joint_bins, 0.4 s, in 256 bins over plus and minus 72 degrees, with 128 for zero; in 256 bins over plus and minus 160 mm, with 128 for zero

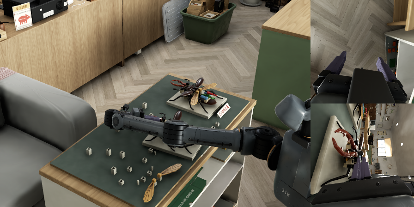R joints 93 38 115 44 -1 115 17, 196 -746 959, -92 33 -20, -23 -3 97, 3. L joints 22 -10 -37 90 14 -114 25, 462 -37 707, 0 0 -100, 0 -100 0, 94. Torso joints 251. Base. Camera 1135 634 2110, -47 -70 -54, -84 55 2

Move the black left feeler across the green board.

131 129 132 129 135 127 139 0 128 128 128 129 127 127 128 255 127 128 128 128
